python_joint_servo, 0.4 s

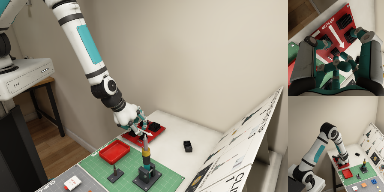R joints 9 46 116 101 19 -73, 599 -2 873, 40 26 -88, 79 -58 19, 35, tips 0 -35 144, 66 -21 147, 12 16 147, -12 16 147, 20 7 93. Torso joints 781. Base. Camera 692 -628 1324, -9 90 -42, 100 8 -5
arm.servo_j([0.152, 0.806, 2.017, 1.761, 0.328, -1.268])
arm.gripper.move(0.035)
arm.move_thumb(0.000, -0.035, 0.144)
arm.move_index(0.066, -0.021, 0.147)
arm.move_middle(0.012, 0.016, 0.147)
arm.move_ring(-0.012, 0.016, 0.147)
arm.move_little(0.020, 0.007, 0.093)
torso.move(0.781)
base.move(0.000, 0.000, 0.000)

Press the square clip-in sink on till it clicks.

arm.servo_j([0.149, 0.772, 2.041, 1.787, 0.313, -1.295])
arm.gripper.move(0.047)
arm.move_thumb(0.000, -0.056, 0.151)
arm.move_middle(0.012, 0.017, 0.147)
arm.move_ring(-0.012, 0.017, 0.147)
torso.move(0.780)
